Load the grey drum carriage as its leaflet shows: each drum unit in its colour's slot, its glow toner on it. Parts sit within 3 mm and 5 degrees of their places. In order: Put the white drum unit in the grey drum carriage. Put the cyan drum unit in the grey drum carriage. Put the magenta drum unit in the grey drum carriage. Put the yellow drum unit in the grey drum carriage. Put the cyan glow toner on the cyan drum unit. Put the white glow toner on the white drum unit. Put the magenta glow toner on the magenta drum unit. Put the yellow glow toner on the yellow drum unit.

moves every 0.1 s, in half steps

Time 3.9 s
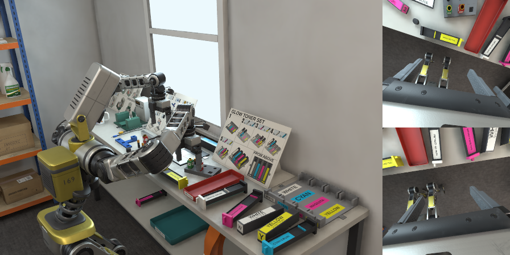C521 R490665577500600500564500424110e467623510 L459649646500600500564500423110e394607676

hold
R500496500 L500496500
R500486500e500486500 L500486500e500486500
R500474500e500472500 L500474500e500472500
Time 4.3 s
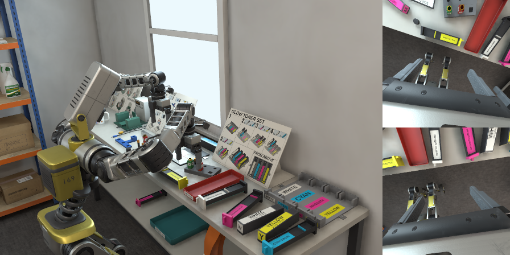C521 R490663577500600500564500424110e467622510 L459647646500600500564500423110e394606676

R500462500e500462500 L500462500e500462500
R500452500e498456501 L500452500e499458498
R500448500e499452503 L500448500e501456496
R500454500e498456501 L500454500e499458498
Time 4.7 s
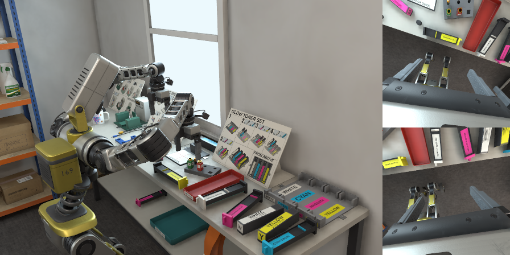C521 R490654577500600500564500423110e467612510 L459638646500600500564500423110e394597675

R500458500e500460500 L500458500e500460500
R500462500e502462499 L500462500e501460502
R500462500e502460499 L500462500e501458502
R500458500e500456500 L500458500e500456500
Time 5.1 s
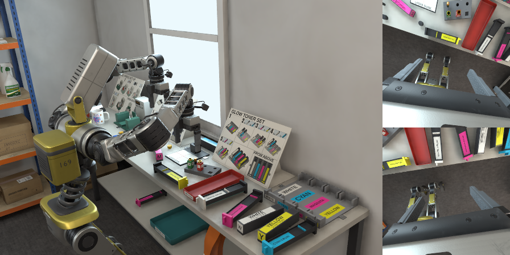C521 R490644577500600500564500423110e467604510 L459628646500600500564500423110e394589675

R500456500e500456500 L500456500e500456500
R500456500e500456500 L500456500e500456500
R500458500e500456500 L500456500e500456500
R500458500e500456500 L500456500e500456500
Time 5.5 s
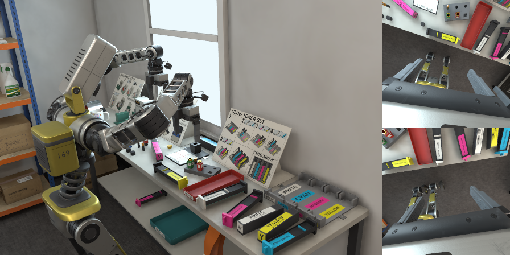C521 R490635577500600500564500423110e467594510 L459619646500600500564500423110e394579675

R500458500e500458500 L500458500e500458500
R500460500e500460500 L500462500e500460500
R500470500e502466499 L500470500e499462504
R500482500e503476497 L500482500e499472504
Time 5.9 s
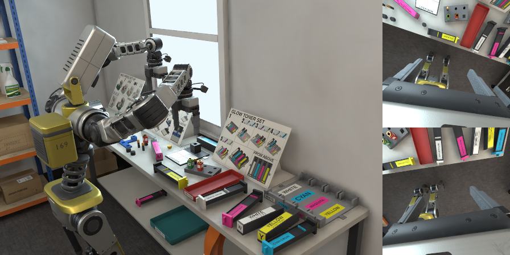C521 R490627577500600500564500424110e467586510 L459611646500600500564500423110e394570675

hold
hold
hold
hold
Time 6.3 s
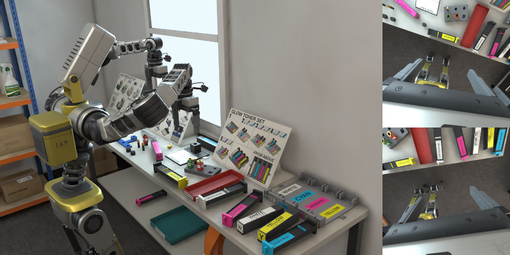C521 R490627577500600500564500424110e467585510 L459611646500600500564500423110e394569676

R499518498500514500500
R501540496500530500489
R502562493500548500500
R501578491500560500460
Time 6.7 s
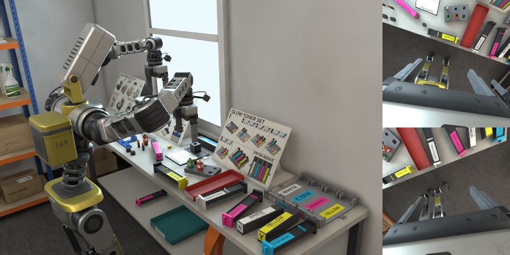C521 R490637576500600500542500409110e468588508 L459611646500600500564500423110e394569676

R501586489500566500460
R502586489500566500460
R502586489500568500473
R501588489500568500500
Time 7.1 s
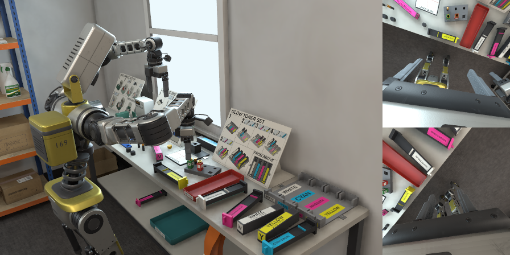C521 R490656574500600500494500400053e470598505 L459611646500600500564500423110e394569676

R501588491500568500500
R501586491500566500500e503542490
R501578489500560500500e500526494
R501566491501550497500
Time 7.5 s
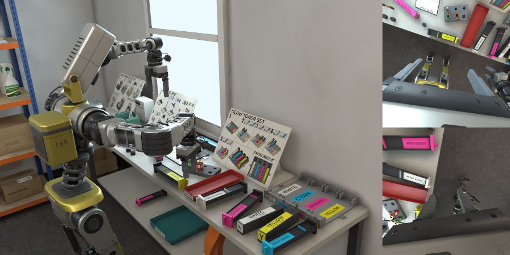C521 R490674572500600500450500414053e470607503 L459611646500600500564500423110e394569676

R502550493499538498500
R501532497500528500500
R500516500
R500506500500504500500
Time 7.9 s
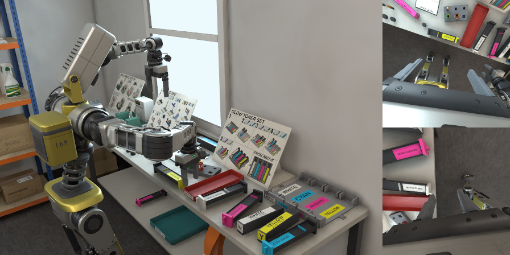C521 R490680571500600500436500423053e471610503 L459611646500600500564500423110e394569676

R500500500
hold
hold
B500500503
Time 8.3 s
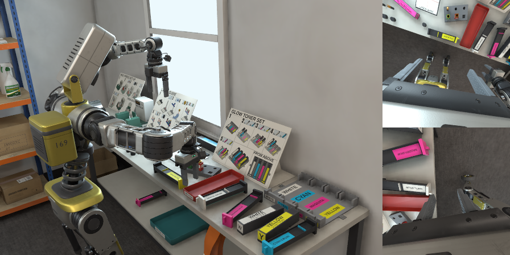C521 R491680571500600500436500423053e471610503 L459611646500600500564500423110e394569676

B500500509
B500500516
B500500522
B500500528
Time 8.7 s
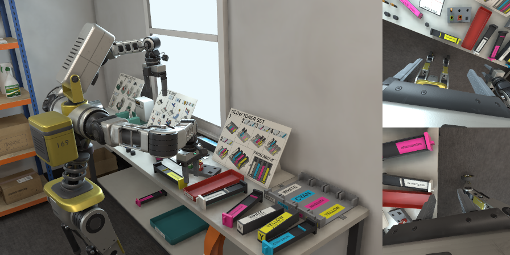C521 R491680576500600500439500420053e474610507 L457611649500600500567500426110e391569677

B500500534
R501500502 B500500540
L499500503 B500500545
B500500551
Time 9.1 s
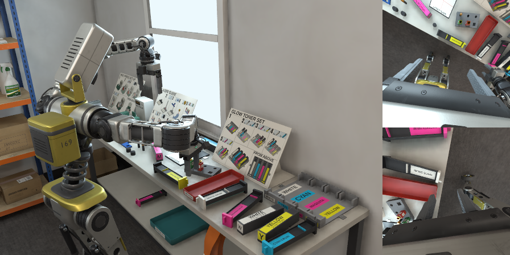C521 R492680592500600500451500413053e483611520 L448611660500600500577500436110e381569678

B500500556
R498500501 B500500561
B500500565
B500500570
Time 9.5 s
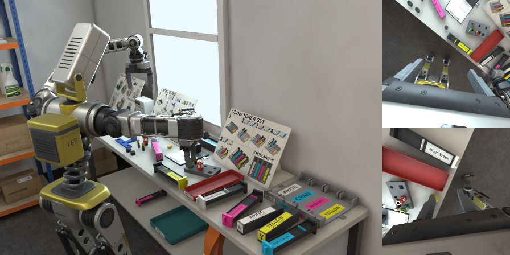C521 R491680611500600500465500406053e494612540 L436611671500600500586500449110e365569678

B500500573
B500500576
R501500502 B500500579
B500500582
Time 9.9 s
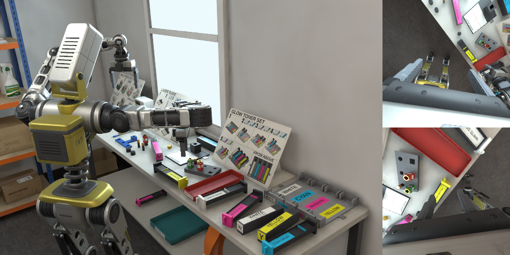C521 R482680640500600500490500400053e503612569 L414611684500600500596500473110e346569674

B500500584
B500500585
B500500586
B500500587
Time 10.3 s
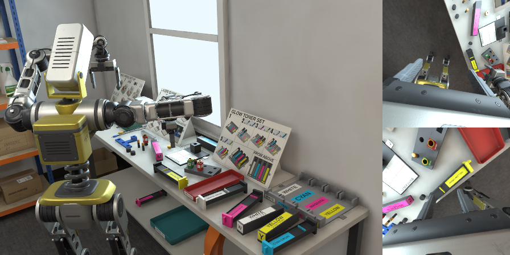C521 R466680666500600500516500401053e505613602 L389611691500600500600500498110e326569664

R498500501 B500500587
B500500586
B500500585
B500500583
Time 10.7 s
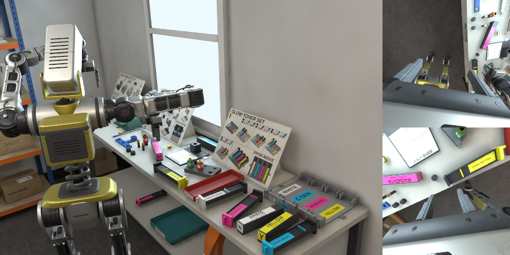C521 R447680685500600500537500407053e498613635 L366611692500600500598500520110e309569649

B500500582
B500500579
B500500577
B500500573
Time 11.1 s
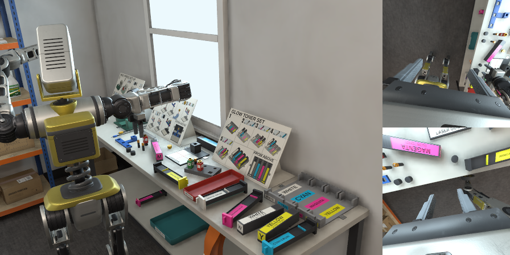C521 R423680699500600500558500419053e484613663 L342611687500600500590500543110e297569632

R500500500 B500500570
B500500566
B500500561
R500500500 B500500556
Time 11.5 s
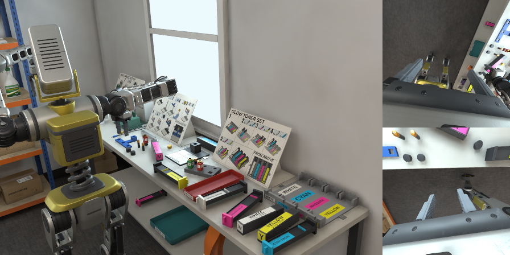C521 R398680707500600500575500433053e467613683 L322611678500600500579500562110e291569616

B500500551
B500500546
R500500500 B500500540
B500500534
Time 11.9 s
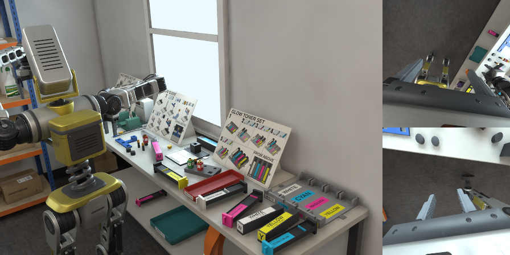C521 R384680709500600500582500443053e454612695 L312611671500600500571500571110e288569604

B500500528
B500500522
R503500501 L503500501 B500500516
B500500510
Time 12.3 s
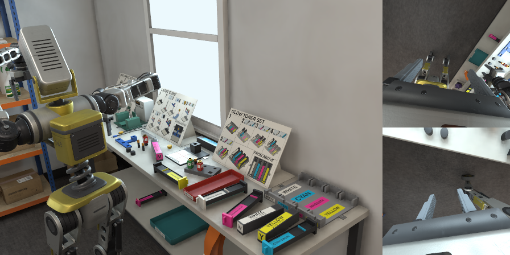C521 R376680710500600500586500449053e446611701 L307611667500600500566500576110e287569599

B499500504
B495500500
B487500499
B477500500
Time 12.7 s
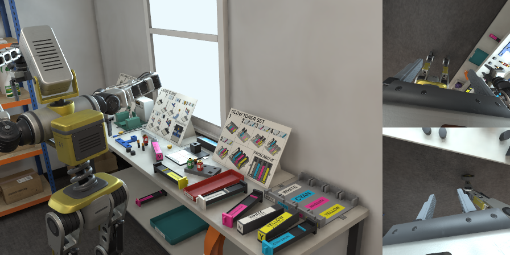C521 R378680708500600500586500449053e447610699 L309611665500600500565500576110e289569597

B469500501
R501498497 B461500501
B454500500
B448500500
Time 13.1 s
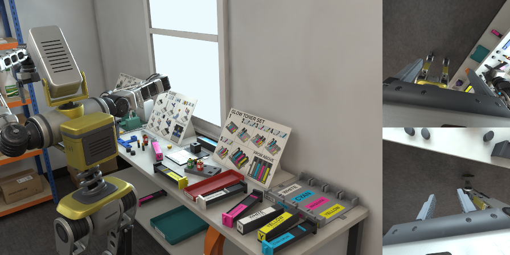C521 R391680696500600500586500449053e459610689 L322611653500600500565500576110e301569586

B443500501
B438500501
B434500501
B431500501
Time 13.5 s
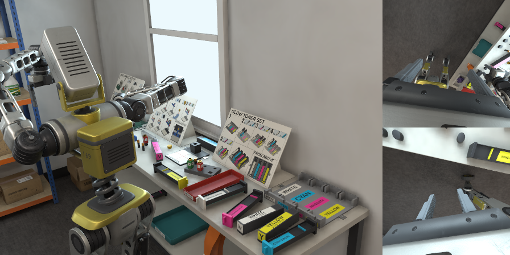C521 R411680678500600500586500450053e479610672 L343611635500600500565500576110e321569569

B429500501
B428500500
B428500500
B430500501
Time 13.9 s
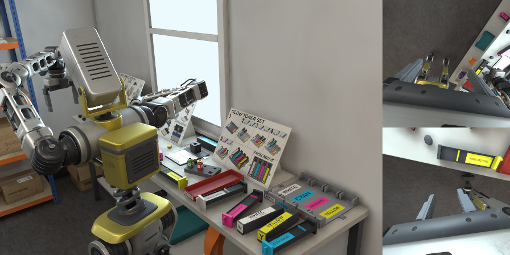C521 R435680658500600500586500450053e502610652 L366611615500600500565500576110e344569549

B433500501
B436500501
B440500501
B445500501
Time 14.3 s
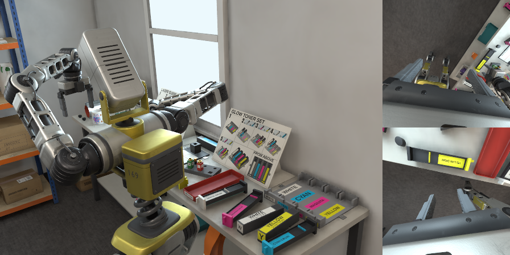C521 R455680641500600500587500450053e523610634 L387611597500600500565500576110e366569530

B451500500
B458500500
B466500500
B473500500
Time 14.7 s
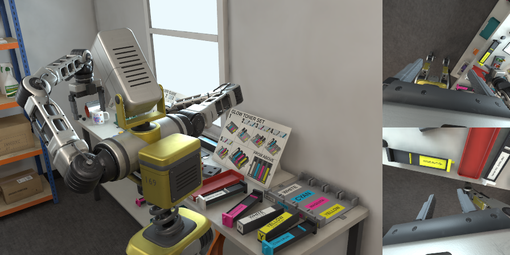C521 R468680630500600500587500450053e537610622 L400611586500600500565500576110e380569518

B481500500
B490500501
B498500497
B501500485
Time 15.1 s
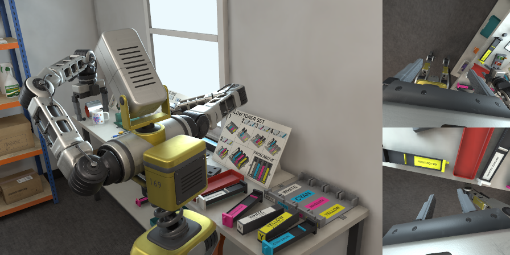C521 R471680627500600500586500449053e541610619 L403611584500600500565500576110e384569515

B501500470
R504500499 B499500455
R504500499 L504498501 B499500443
L503500501 B499500434
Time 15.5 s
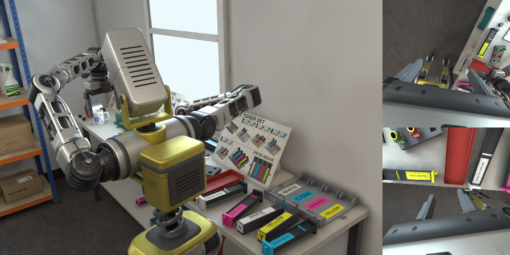C521 R488680626500600500578500438053e554609609 L414611593500600500575500566110e385569526

R503500501 B500500429
B500500429
B500500432
B500500440
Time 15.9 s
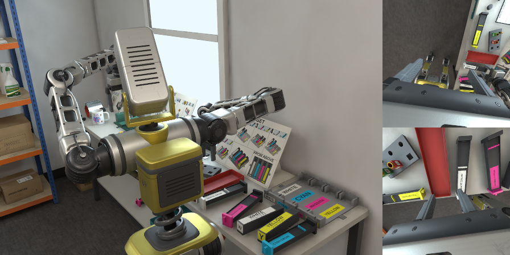C521 R512680620500600500564500423053e573608590 L433611603500600500587500549110e391569543

B500500451
B500500464
R498500501 B500500479
hold
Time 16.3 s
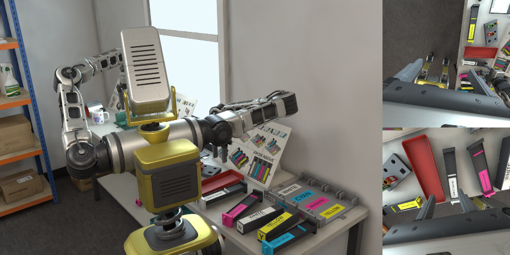C521 R522680615500600500556500417053e581608577 L442611606500600500591500540110e395569552

R498500501 L497500499
hold
hold
R500500500
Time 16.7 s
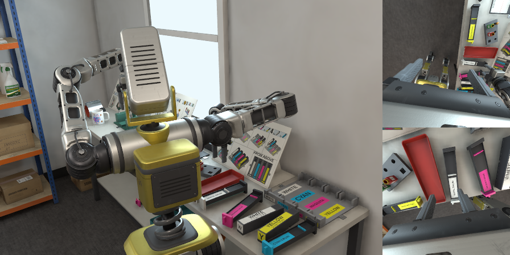C521 R522680615500600500556500417053e581609578 L441611605500600500591500541110e395569552

hold
hold
R504518488500504500500
R509540476500506500500
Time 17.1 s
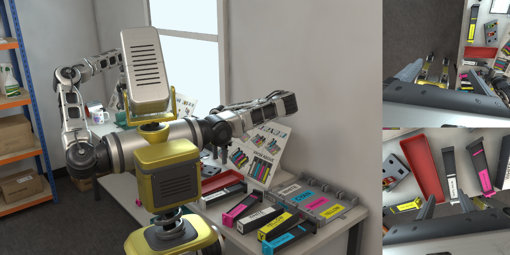C521 R522683614500600500555500416053e581608577 L441611606500600500591500541110e395569552

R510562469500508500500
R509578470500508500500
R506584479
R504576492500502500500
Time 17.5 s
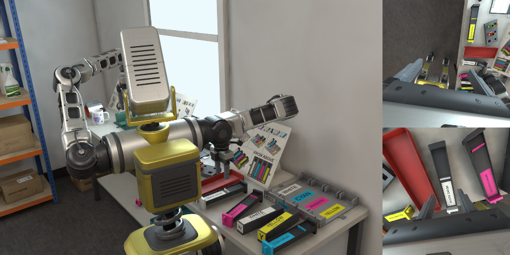C521 R524699609500600500551500414053e582612578 L441611606500600500591500541110e395569552

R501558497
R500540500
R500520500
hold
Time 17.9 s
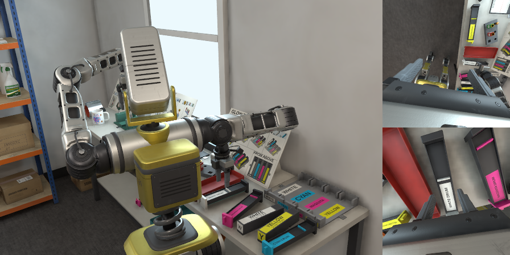C521 R524706609500600500551500414053e582622577 L441611606500600500591500541110e395569552

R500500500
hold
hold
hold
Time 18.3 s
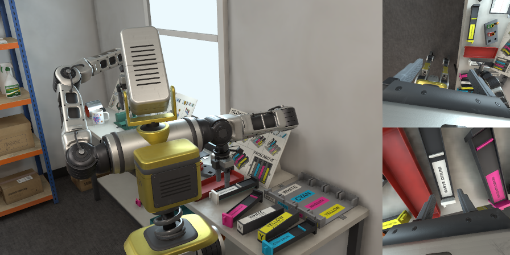C521 R524706609500600500551500414053e582622577 L441611606500600500591500541110e395569552

hold
R517488513
R536480526
R552486535
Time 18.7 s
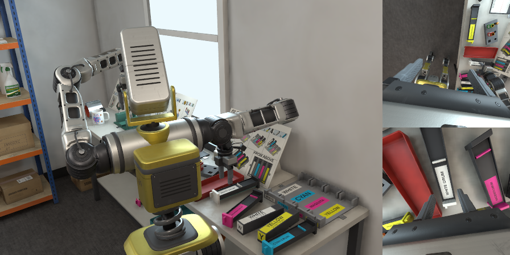C521 R529704612500600500551500414053e582615577 L441611605500600500591500541110e395569552

R560502539
R550512534
R533516522
R517512511
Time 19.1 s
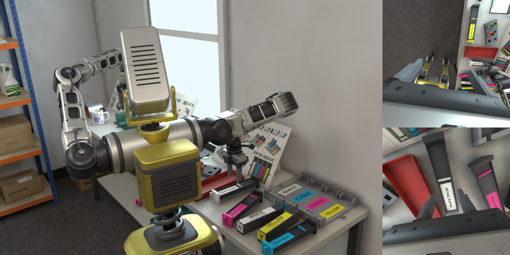C521 R538706618500600500551500414053e581609578 L441611606500600500591500541110e395569552

hold
hold
hold
R502520499
R504540501
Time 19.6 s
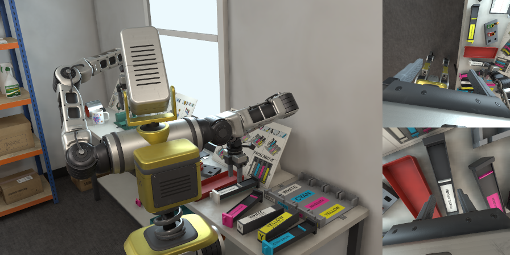C521 R539708618500600500551500414053e582611578 L441611605500600500591500541110e395569552

R505552502
R505554502
R502548499
R502536499
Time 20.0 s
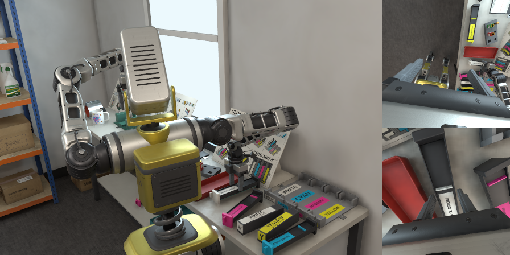C521 R539719618500600500551500414053e582624576 L441611606500600500591500541110e395569552

R500520500
R500508500
hold
hold
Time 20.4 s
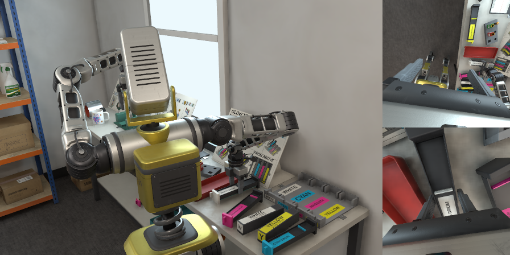C521 R540721618500600500551500414053e582627576 L441611605500600500591500541110e395569552

R500500500502500499460
R500500500502500499460
R500500500500500500460
R500500500500500500490
R500500500500500500490
R500500500500500500490
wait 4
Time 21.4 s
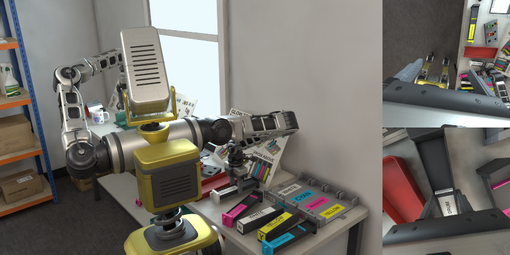C521 R540721618500600501551500414046e582627576 L441611605500600500591500541110e395569552

R498472501
R498440501
R499406503
R500384500
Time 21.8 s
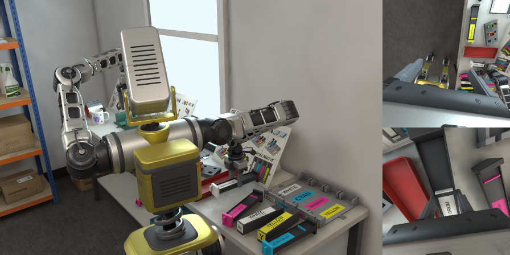C521 R539713618500600501551500414046e582613578 L441611606500600500591500541110e395569552

R500370500
R500368500
R500370500
R500372500498498501500
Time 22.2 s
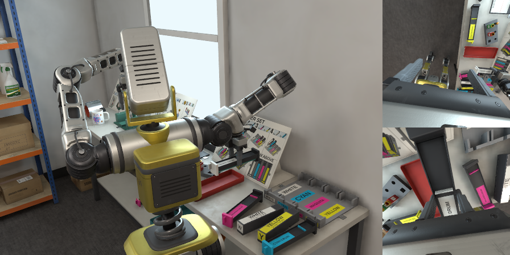C521 R539683618500600501551500414046e577586573 L441611606500600500591500541110e395569552

R501372502
R504370501500498500500
R523376500500498500500
R547388503500498500500
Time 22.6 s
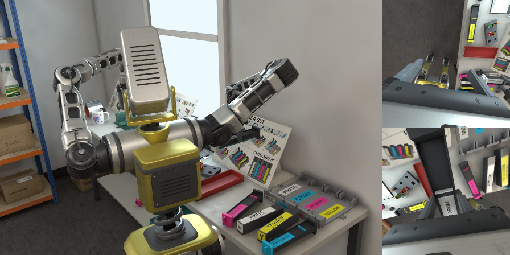C521 R540659618500600500552500415046e575575560 L441611606500600500591500541110e395569552

R582420504500498500500
R609454505500496500500e509500452
R624482504e511508464
R628494505e513514476
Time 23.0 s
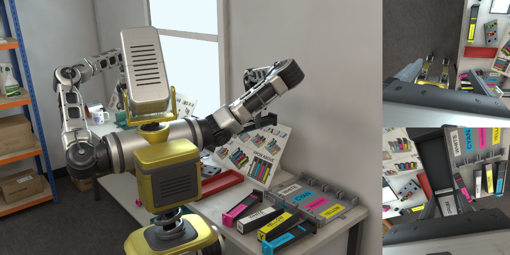C521 R562645619499600500554501416046e577574550 L441611606500600500591500541110e395569552

R630498504499498498500e514518487
R628502503e514522497
R621522503501498497500e515528507
R609550503501496497500
